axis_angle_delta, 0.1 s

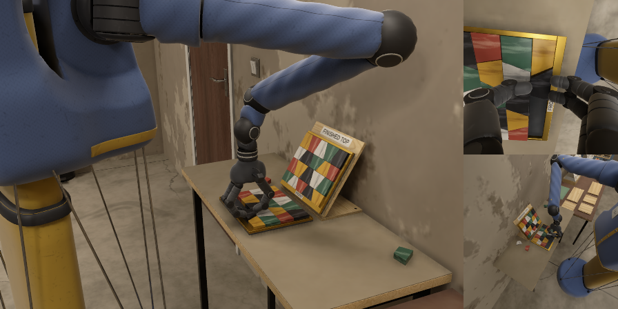R 437 -195 29, 0 0 -100, -95 31 0, 29, tips 0 -27 160, 15 25 160, -15 25 160. Base. Camera -412 -1162 669, 60 73 -33, 76 -64 -4

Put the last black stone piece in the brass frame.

position: 0.0 -0.1 -0.4; rotation: 0.69 -0.72 -0.10 0.1; gripper: 1.4; thumb: 0.0 0.6 -0.3; index: 0.0 -0.4 -0.2; middle: 0.0 -0.5 -0.2
base: 0.0 0.0 0.0
